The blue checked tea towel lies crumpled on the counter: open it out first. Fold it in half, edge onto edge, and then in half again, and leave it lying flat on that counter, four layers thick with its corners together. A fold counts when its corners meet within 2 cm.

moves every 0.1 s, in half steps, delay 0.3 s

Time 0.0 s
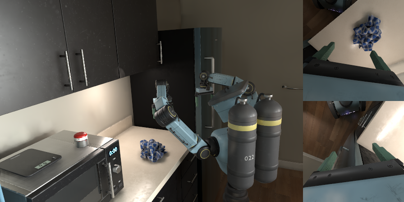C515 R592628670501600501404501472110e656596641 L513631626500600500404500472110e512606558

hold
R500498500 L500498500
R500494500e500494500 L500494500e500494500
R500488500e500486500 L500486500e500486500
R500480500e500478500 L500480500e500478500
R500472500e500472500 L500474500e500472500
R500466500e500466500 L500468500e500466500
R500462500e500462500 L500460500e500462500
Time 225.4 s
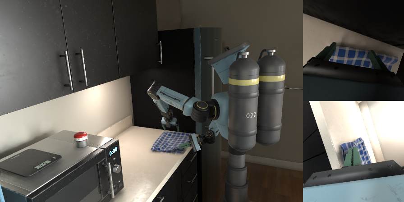C515 R536685620404528499473407526002e633636669 L532684698518588544593500462100e503584623

L496528493e494520501
L503524505
L504516511
L507508515
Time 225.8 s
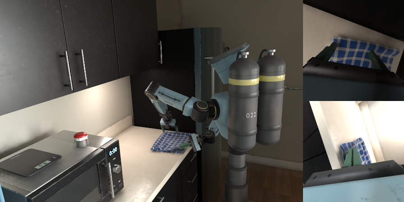C515 R536685620404528499473407526002e633636669 L529685691518588545593500462100e500584618

L505504515
L505500515
L505500515e511498514
L507500515e516494517
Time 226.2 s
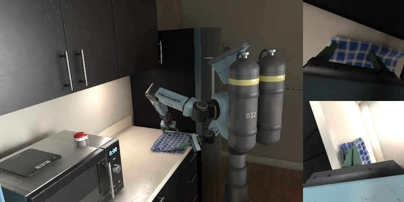C515 R536685620404528499473407526002e633636669 L530689693518588544593500462100e501587620

L507500515e515494515
Le508498509
hold
L498500500
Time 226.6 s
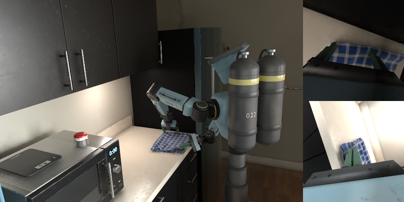C515 R536685620404528499473407526002e633636669 L531689696519588544593500462100e503587623

hold
hold
L500488498
L499476496
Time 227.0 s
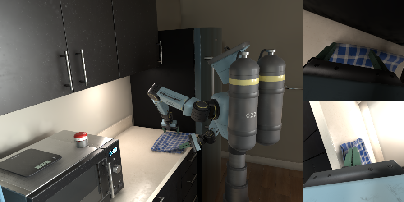C515 R536685620404528499473407526002e633636669 L531689697518588544593500462100e504587624

R500500500 L496474489
L492484481
L491498477e486498481
L491512477e482510481
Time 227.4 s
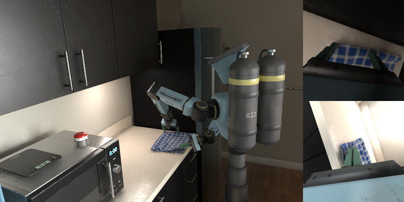C515 R536685620404528499473407526002e633636669 L531687697518588544593500462100e503586623

L495522487
L497524496
L500520502500502500500
L503512504
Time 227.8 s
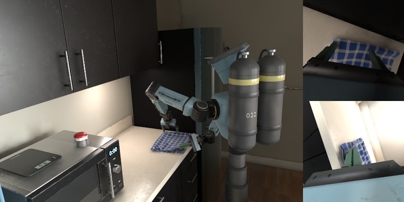C515 R536685620404528499473407526002e633636669 L530685693518588545593500462100e500585619

hold
hold
hold
hold
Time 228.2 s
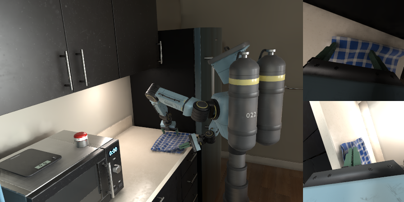C515 R536685620404528499473407526002e633636669 L529690693519588544592500461100e500587620

L501502504
L501502506
L504502507
L504500511
L505500513e513494514
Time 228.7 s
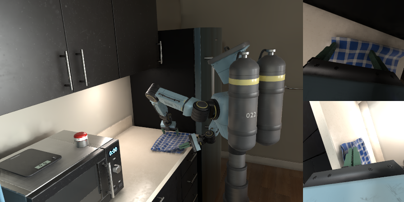C515 R536685620404528499473407526002e633636669 L530690693519588544592500461100e501588621

L504500511
L504498507
L501500504
hold
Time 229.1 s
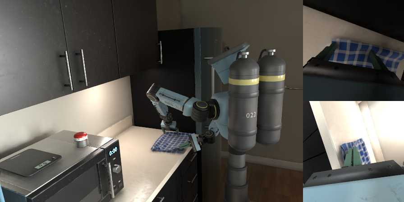C515 R536685620404528499473407526002e633636669 L531690695519588544592500461100e502588623

hold
hold
hold
R499500496492498500500 L500492500
R496498493481498498500 L500482500
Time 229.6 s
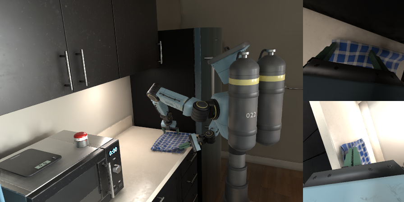C515 R536685620404528499473407526002e633636669 L531690696519588544592500461100e503588623

R498498492475500497500 L498472498
R500498492473500498511 L497468496
R499498494483500497500 L494466489
R500500498494500499500 L490466484
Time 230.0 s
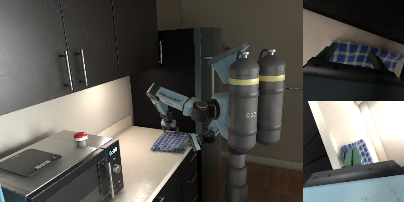C515 R535685620404528496472409532002e634637670 L531688696519588544592500461100e502587623

L488472480498498500500
L490480482
L494490489
L497496496
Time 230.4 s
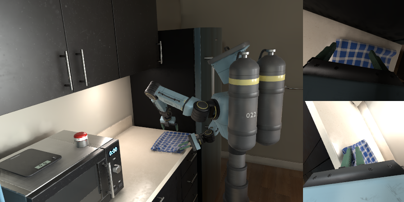C515 R535685618405529493471415543013e636638670 L529680693519588544592500461100e500583617

hold
hold
hold
hold
